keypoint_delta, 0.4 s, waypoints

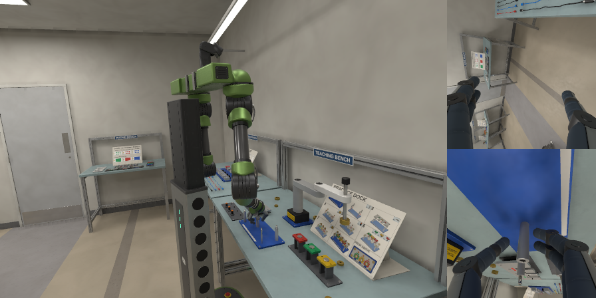R 170 644 1284, 10 88 46, -99 11 1, 37, tips 0 -28 146, 12 27 146, -12 27 147. L -338 388 1831, -38 58 72, 27 82 -51, 126, tips 0 75 145, 12 -74 147, -12 -74 147. Base. Camera 1522, -1 16 99, 100 6 0

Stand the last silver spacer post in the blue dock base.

R516471560470536379465519409t500500500i500500500m500500500 L500500501500501499500501500 B500500500
